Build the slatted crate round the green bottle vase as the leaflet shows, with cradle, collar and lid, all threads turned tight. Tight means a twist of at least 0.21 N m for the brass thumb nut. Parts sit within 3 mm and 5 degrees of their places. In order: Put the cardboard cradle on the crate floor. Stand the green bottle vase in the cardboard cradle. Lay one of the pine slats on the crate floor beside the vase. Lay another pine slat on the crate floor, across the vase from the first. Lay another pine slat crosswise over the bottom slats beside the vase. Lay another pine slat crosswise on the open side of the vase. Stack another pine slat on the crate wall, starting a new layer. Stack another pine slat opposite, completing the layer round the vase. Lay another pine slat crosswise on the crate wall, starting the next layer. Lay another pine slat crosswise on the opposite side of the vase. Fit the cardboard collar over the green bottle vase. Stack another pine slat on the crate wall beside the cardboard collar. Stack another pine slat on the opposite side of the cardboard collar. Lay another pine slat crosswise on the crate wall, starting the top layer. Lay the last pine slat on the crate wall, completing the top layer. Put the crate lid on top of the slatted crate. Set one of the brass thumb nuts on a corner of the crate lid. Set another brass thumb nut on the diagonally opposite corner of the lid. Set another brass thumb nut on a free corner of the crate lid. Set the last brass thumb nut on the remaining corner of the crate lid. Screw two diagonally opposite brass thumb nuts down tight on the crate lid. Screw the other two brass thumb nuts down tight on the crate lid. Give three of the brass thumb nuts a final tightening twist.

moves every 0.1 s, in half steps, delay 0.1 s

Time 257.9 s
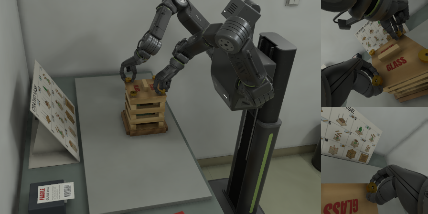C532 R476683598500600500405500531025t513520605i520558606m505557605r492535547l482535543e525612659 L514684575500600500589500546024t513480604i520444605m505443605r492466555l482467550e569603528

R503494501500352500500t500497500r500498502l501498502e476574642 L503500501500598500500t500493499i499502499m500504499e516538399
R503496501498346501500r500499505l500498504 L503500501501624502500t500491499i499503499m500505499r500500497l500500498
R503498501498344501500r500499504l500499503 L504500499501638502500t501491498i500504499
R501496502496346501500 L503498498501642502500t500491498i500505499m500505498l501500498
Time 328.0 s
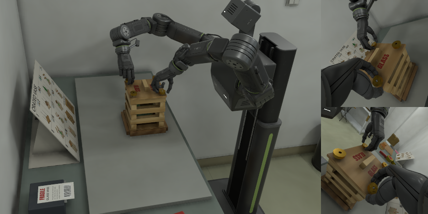C532 R477685597500600500534500406032t512517605i520561605m505562605r492534555l482532550e509648678 L514684575502600501600498503032t512483604i520438606m506438605r492466555l482467550e571608516

L500506500498430504500
hold
L504504499
hold
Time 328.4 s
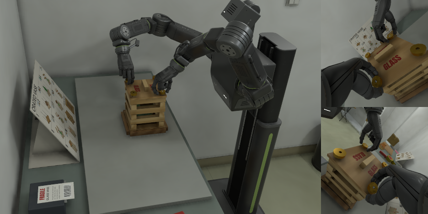C532 R476685598500600500534500406032t512517605i520561605m505562605r492534555l482532550e509648678 L513685575500600500594500533032t512483604i520438606m506438605r492466555l482467550e569605524

hold
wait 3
L502498499t500496500i500505500m500505500
Lt500491500i500506500m500510500
Lt500490501i500506500m500505500
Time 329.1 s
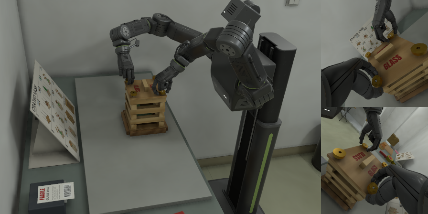C532 R476685597500600500534500406032t512517605i520561605m505562605r492534555l482532550e509648678 L513685575500600500594500533028t512481604i520440606m506441605r492466555l482467550e569605525

Lt500501500i500506500m500506500
Lt501496499i500503500m500504499
L503500498500502500500t502485495i499507497m499509496r500500499l500500499
L504500499500524500500t503474491i498511496m499512494r500500497l501500498
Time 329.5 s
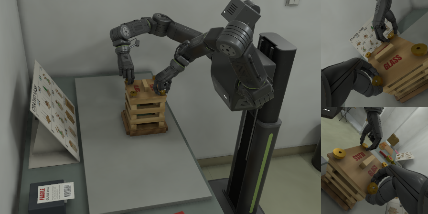C532 R476685597500600500534500406032t512517605i520561605m505562605r492534555l482532550e509648678 L513685575500600500594500533022t512480605i520445606m506445606r492466555l482467550e569605524

L504498499500548500500t503472489i498512495m499513494
L502498499500570500500i498513496l501499498e510530430
L502498499500576500500t501474490r500500498l501500498
L502498499501558502500t499477492i498511497m500511495r500500498l500500498
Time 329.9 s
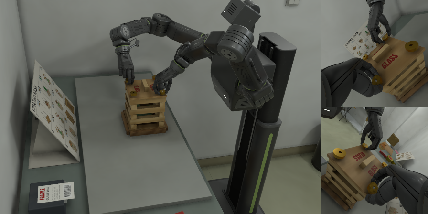C532 R477685597500600500534500406032t512517605i520561605m505562605r492534555l482532550e509648678 L514685575500600500600500509019t516477604i520446605m505446605r492466552l483467547e570608516

Lt497475491i498512496m500512495r500500498l500500498
Lt495475490i498513496r500500498l500500498
L503498501500506500500t493475490r500500498
Lr500499498l500499498
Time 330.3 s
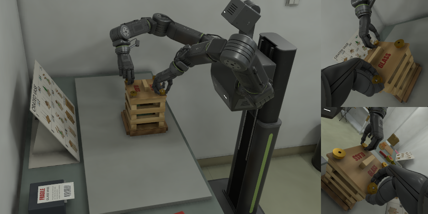C532 R477685597500600500534500406032t512517605i520561605m505562605r492534555l482532550e509648678 L514685575500600500599500490018t518477604i519445605m504447605r492466550l482467545e571611512

L502498499
Lt492475490r500499499
hold
L502498499500502500500
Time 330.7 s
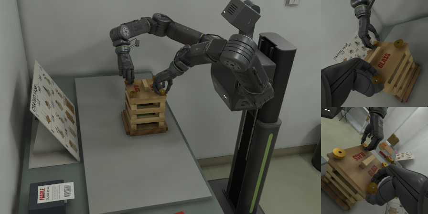C532 R477685597500600500534500406032t512517605i520561605m505562605r492534555l482532550e509648678 L514685575500600500599500489018t518477604i519445605m504447605r492465548l482466543e571611511

L502498499500516500500t491475490r500499499l500499499
L502498499500528500500
L502498499500528500500t490475490i499513496
L502498499501520502500
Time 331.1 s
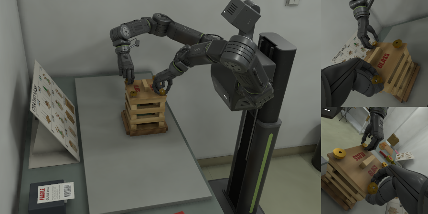C532 R477685598500600500534500406032t512517605i520561605m505562605r492534555l482532550e509648678 L514685575500600500598500482018t518477604i519445605m504447605r492465547l482465542e571612509

Lt488475489r499499500
hold
hold
hold
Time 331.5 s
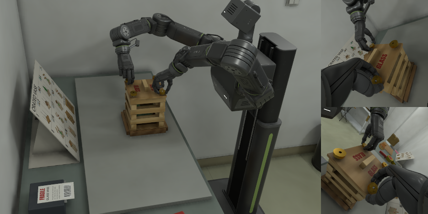C532 R477685598500600500534500406032t512517605i520561605m505562605r492534555l482532550e509648678 L514685575500600500597500476018t516477604i520446605m504447605r491464547l482465542e571613508

L501498497500516500500
L501498497500530500500
L501498497500530500500e501518477
hold
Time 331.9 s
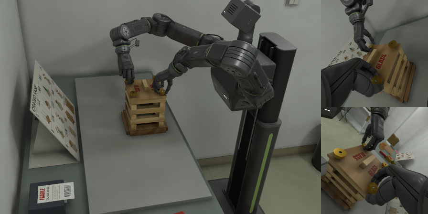C532 R477685598500600500534500406032t512517605i520561605m505562605r492534555l482532550e509648678 L514685576500600500595500468018t517477604i520446605m504447605r491464547l482465542e571615506

hold
hold
hold
hold
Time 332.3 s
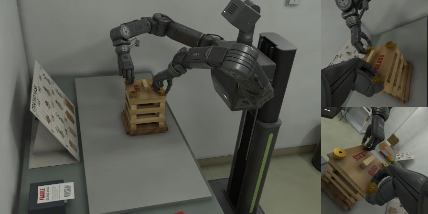C532 R477685598500600500534500406032t512517605i520561605m505562605r492534555l482532550e509648678 L514685576500600500593500463018t517477604i520446605m504447605r491464547l482465542e572615505

L502498496500474500500
L502498496500450500500i499511496m501511495
L502498496500450500500
L502498496500466500500
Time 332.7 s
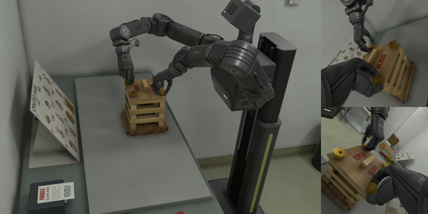C532 R476685598500600500534500406032t512517605i520561605m505562605r492534555l482532550e509648678 L514685576500600500598500481018t514477604i521447605m505445605r491464547l482465542e571612509

hold
L501498494t492475490i498508497
hold
hold
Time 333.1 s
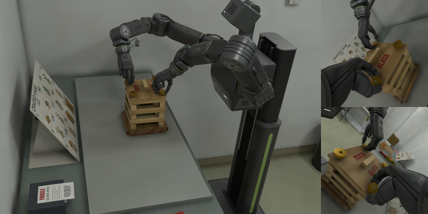C532 R476685598500600500534500406032t512517605i520561605m505562605r492534555l482532550e509648678 L514685576500600500599500488018t512477604i521447605m506445605r491464547l482465542e571611511

L503500498
hold
hold
hold
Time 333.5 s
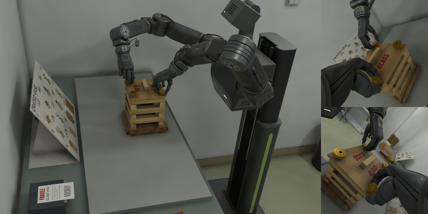C532 R476685598500600500534500406032t512517605i520561605m505562605r492534555l482532550e509648678 L514685576500600500599500488018t510477604i521447605m506444606r491464547l482465542e571611511

Lt498479492i498507498m499512495
Lt498491497i499503499m500505498
Lt500501500i500499500m500500501
Lt500501500m500499500
Lt499502500i500499500m500499500
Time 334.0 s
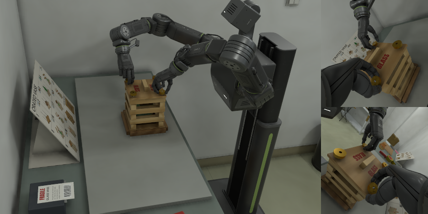C532 R476685598500600500534500406032t512517605i520561605m505562605r492534555l482532550e509648678 L514685576500600500599500488021t511478604i521446605m506443606r491464547l482465542e571611511

Lt499502500i500498500m500498500
Lt499504500i500496500m500496500
Lt501506500i500491500m500492499r500500503l500501501
Lt502505500i499493500m499492499r500502505l500502504
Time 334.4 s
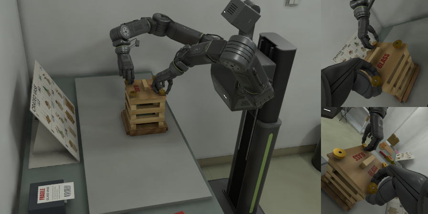C532 R477685597500600500534500406032t512517605i520561605m505562605r492534555l482532550e509648678 L514685575500600500599500488028t510481604i521442605m506440606r491464547l482465542e571611511

Li499496500r501503504
L502498499m499500500r500501504l501501505
L502496499500496500500t501500500m500502500r500501504
L501496497500492500500r500500503l501500503
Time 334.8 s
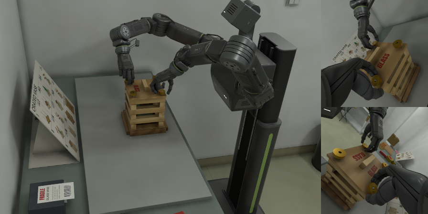C532 R476685597500600500534500406032t512517605i520561605m505562605r492534555l482532550e509648678 L514685575500600500599500488037t512485604i520436605m505434605r492466553l482467547e571611511

L501494497500484500500
L502490499500476500500
L503484501500470500500l500500501
L503476501498470501500
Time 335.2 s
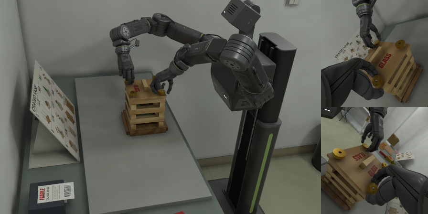C532 R477685597500600500534500406032t512517605i520561605m505562605r492534555l482532550e509648678 L513684575500600500600500496036t512485604i520436605m505436605r492466555l482467550e571609513

L503470501498478501500
L503466501
L503472501
hold
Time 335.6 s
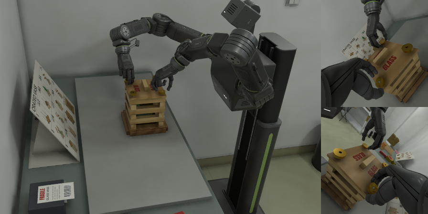C532 R477685598500600500534500406032t512517605i520561605m505562605r492534555l482532550e509648678 L513680575500600500600500508036t512485604i520436605m505436605r492466555l482467550e573607515

hold
hold
hold
R502498499t501505500i500497500m500496500
Rt501506500i500491500m500490500
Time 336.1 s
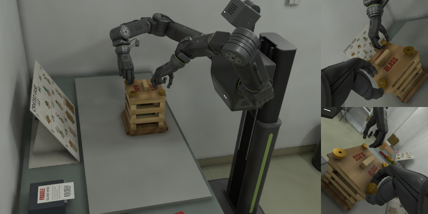C532 R476685597500600500534500406032t512517605i520561605m505562605r492534555l482532550e509648678 L513678575500600500600500508036t512485604i520436605m505436605r492466555l482467550e573607515

Rt500506500i500491500m500490500
Rt500501500i500496500m500495500
Rt500506499m500498499
R503500501500504500500t502517495i499495498m500494497r500500498l500501498
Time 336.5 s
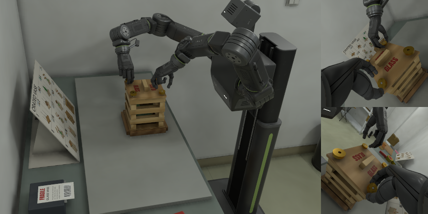C532 R476685597500600500534500406023t512519605i520555605m505555606r492534555l482532550e509648678 L514678575500600500600500508036t512485604i520436605m505436605r492466555l482467550e573607515

R503500501500526500500t503527491i498490497m500489495l501500498
R502498499500550500500t503528489i498488496m499487494r500500497l501500498
R503498498500570500500t503528489i498487496m499486494l501500498
R502498499498574501500t501519494i499492498m499489496r500500498e525470536
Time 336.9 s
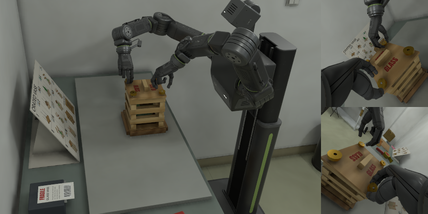C532 R477685597500600501514500401018t513523604i520553605m505555605r492534553l483533548e511647681 L514678575500600500600500508036t512485604i520436605m505436605r492466555l482467550e573607515

R501498497498558501500t501521493i499491497m500488495r500500498l500500498
Rt504524491i499491497m500486494r500500498l500500498
Rt506526490i498490496m499485493r500500498
Ri498491497r500500498l500501498
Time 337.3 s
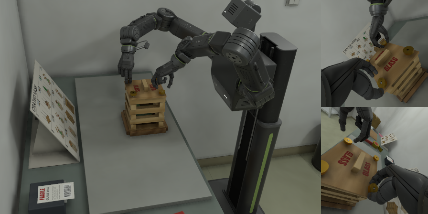C532 R477685597500600500490500400018t510523604i520551605m506556605r492533550l482533545e514644685 L514678575500600500600500508036t512485604i520436605m505436605r492466555l482467550e573607515

Rt507527490r500501498
Rt508527490
hold
R497498499500512500500
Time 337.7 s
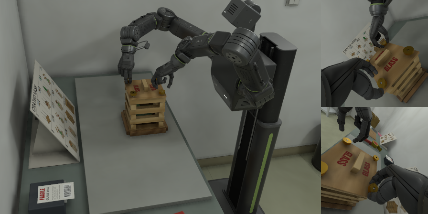C532 R477685597500600500490500401018t510523604i520551605m505555605r492534549l482534544e514643685 L514678575500600500600500508036t512485604i520436605m505436605r492466555l482467550e573607515

R497498499500526500500r500501499l500501499
R497498499500530500500
hold
Rt509527489m499484493r499501499
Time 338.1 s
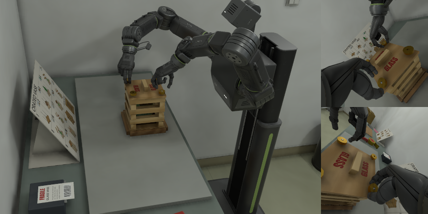C532 R477685597500600500478500402018t510523604i520551605m505556605r492535548l482535543e515642686 L514678575500600500600500508036t512485604i520436605m505436605r492466555l482467550e573607515

hold
hold
hold
R500498500500518500500
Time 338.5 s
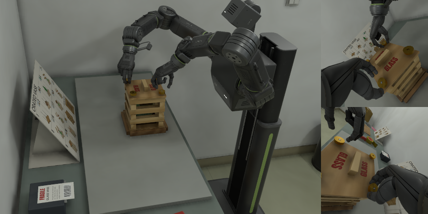C532 R477685597500600500476500403018t512523604i520551605m504556605r491536547l482535543e515642686 L514678575500600500600500508036t512485604i520436605m505436605r492466555l482467550e573607515

R500498500500530500500
R500498500500530500500e511476502
hold
R498498501501510502500
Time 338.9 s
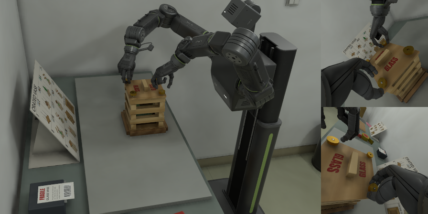C532 R477685597500600499464500407018t512523604i520551605m504556605r491536547l482535543e516639686 L514678575500600500600500508036t512485604i520436605m505436605r492466555l482467550e573607515

hold
hold
hold
R500498500
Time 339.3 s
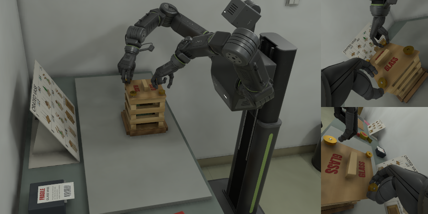C532 R477685597500600500463500407018t513524604i520552605m504556605r491536547l482535543e516638686 L514678575500600500600500508036t512485604i520436605m505436605r492466555l482467550e573607515

hold
Rt505525490i498490496
hold
hold
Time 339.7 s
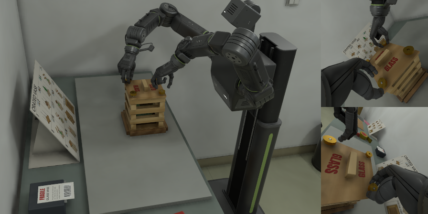C532 R477685597500600500463500407017t514524604i520552605m504555605r491536547l482535543e516638686 L514678575500600500600500508036t512485604i520436605m505436605r492466555l482467550e573607515

hold
Rt503525490
hold
hold
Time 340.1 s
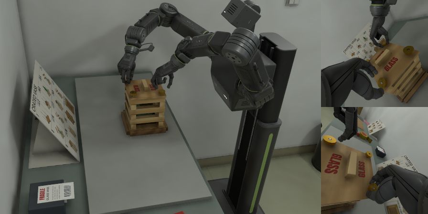C532 R477685597500600500463500407017t514524604i520552605m504555605r491536547l482535543e516638686 L514678575500600500600500508036t512485604i520436605m505436605r492466555l482467550e573607515

hold
hold
Rt502525490
hold
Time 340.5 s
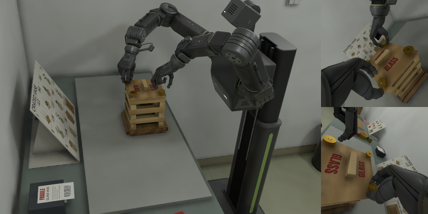C532 R477685597500600500463500407017t514524604i520552605m504555605r491536547l482535543e516638686 L514678575500600500600500508036t512485604i520436605m505436605r492466555l482467550e573607515

hold
hold
Rt501525490
hold
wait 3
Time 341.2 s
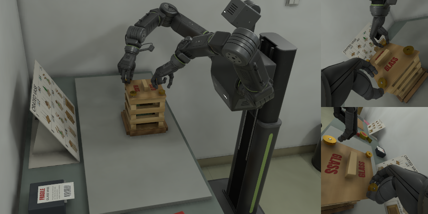C532 R477685597500600500463500407017t514524604i520552605m504555605r491536547l482535543e516638686 L514678575500600500600500508036t512485604i520436605m505436605r492466555l482467550e573607515

hold
Rt500525490
hold
hold
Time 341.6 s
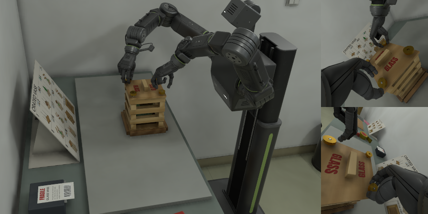C532 R477685597500600500463500407017t513524604i520552605m504555605r491536547l482535543e516638686 L514678575500600500600500508036t512485604i520436605m505436605r492466555l482467550e573607515

hold
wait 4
Rt499524491
Rt499512497i499495499m501492497
Rt501500500i500501500m500500501
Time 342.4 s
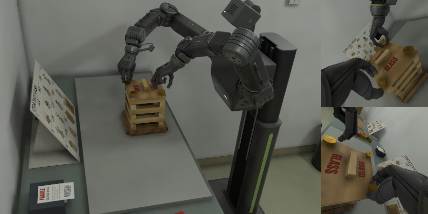C532 R477685597500600500462500407018t513523604i520552605m504555605r491536547l482535543e516638686 L514678575500600500600500508036t512485604i520436605m505436605r492466555l482467550e573607515

Rt500499500m500501500
Rt500499500i500502500m499502500
Rt500499500i500502500m499502500
Rt500498500i500503500m500503500
Rt499495499i500507500m501506499r500498502l500499503
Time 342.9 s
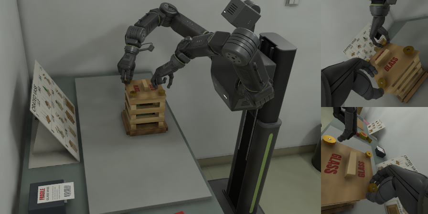C532 R476685597500600500462500407023t514521605i520555605m503558606r491536547l482535543e516638686 L513678575500600500600500508036t512485604i520436605m505436605r492466555l482467550e573607515

Rt499496500i500506500m502506499r500498505
Rm501502500l500499505
hold
Rm501499500r500500502
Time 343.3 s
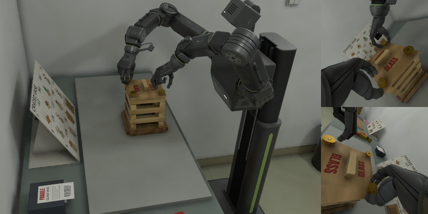C532 R476685597500600500462500407033t513516605i520561605m505563605r491534552l481534547e516638686 L513678575500600500600500508036t512485604i520436605m505436605r492466555l482467550e573607515

Rt500501500
R502500499500498500500r500500502l501500501
R500500500500496500500
R500498500500488500500r500500502
R503494501500480500500
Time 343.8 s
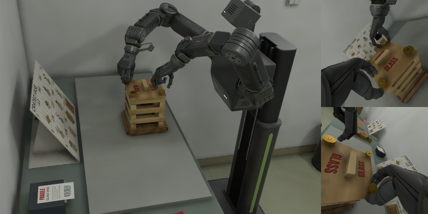C532 R476685597500600500464500407032t513517605i520561605m506562605r491534554l482534549e516638686 L514678575500600500600500508036t512485604i520436605m505436605r492466555l482467550e573607515

R503490501500464500500l500499501
R503488501500446500500
R502492499500430500500
R502498499500422500500e473536468
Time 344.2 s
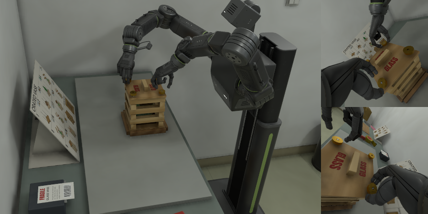C532 R476683597500600501483500401032t513517605i520562605m506562605r491534555l482533550e514643685 L514678575500600500600500508036t512485604i520436605m505436605r492466555l482467550e573607515

R502504499497434499500
R503508498
hold
R503504501
